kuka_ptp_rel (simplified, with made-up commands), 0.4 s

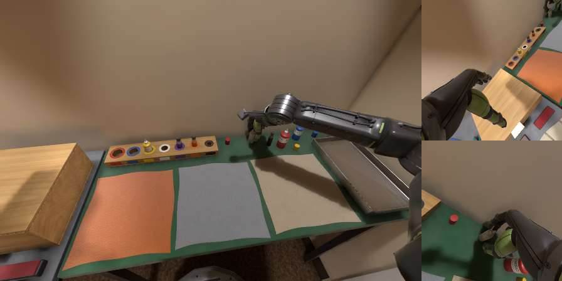R joints 82 54 -88 104 50 -65 62, 556 -243 50, 5 0 -100, 100 -6 5, 36, tips 15 22 124, 24 72 125, 6 72 125, -10 40 66, -22 39 60. L joints 107 93 -58 104 106 -101 -2, 316 451 313, -1 0 -100, -94 34 1, 96, tips 15 12 123, 21 -106 124, 4 -106 125, -13 -107 122, -28 -104 102. Torso joints 323. Base. Head -8 45. Camera 97 -10 495, 70 -10 -70, -14 -99 0

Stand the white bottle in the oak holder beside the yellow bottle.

R: PTP_REL {A1 -1.07, A2 3.08, A3 -1.69, A4 6.86, A5 -11.29, A6 2.19, A7 8.36}
R: GRIP(41.2)
L: PTP_REL {A1 0.22, A2 0.11, A3 0.27, A4 0.03, A5 0.16, A6 -0.35, A7 0.04}
SET_torso({t1 -1.1})
SET_base({forward 0.5, left 0.0, turn_left 0.08})
